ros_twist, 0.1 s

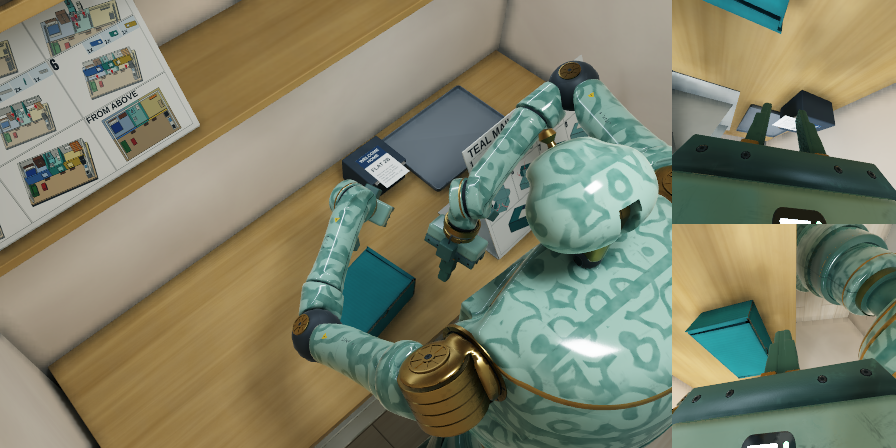R 287 -26 161, -7 25 -96, -97 -22 1, 0. L 526 -36 124, 28 -49 -83, 92 38 8, 35. Base. Camera -163 523 1365, 47 -31 -83, -60 -80 -5

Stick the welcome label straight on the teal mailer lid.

right_twist: {linear: {x: 0.000, y: 0.000, z: 0.000}, angular: {x: 0.00, y: 0.00, z: 0.00}}
right_gripper: {position: 0.000}
left_twist: {linear: {x: 0.061, y: -0.274, z: -0.002}, angular: {x: 0.41, y: -0.67, z: -0.61}}
left_gripper: {position: 0.040}
cmd_vel: {linear: {x: 0.000, y: 0.000}, angular: {z: 0.00}}
